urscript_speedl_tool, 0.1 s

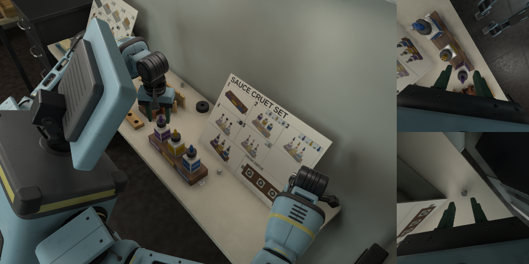R 282 827 406, -1 100 1, 13 1 -99, 36. L -124 702 711, 0 100 0, -99 0 14, 50. Base. Camera 897, 1 73 68, 100 -1 0

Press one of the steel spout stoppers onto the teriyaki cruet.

speedl(in_tool([0.011, 0.012, 0.054, 0.01, -0.03, -0.03]), a=5) # right
rq_move(171) # right
speedl(in_tool([-0.017, 0.068, 0.010, 0.03, 0.00, -0.72]), a=5) # left
rq_move(140) # left
set_base([0.000, 0.000, 0.00])
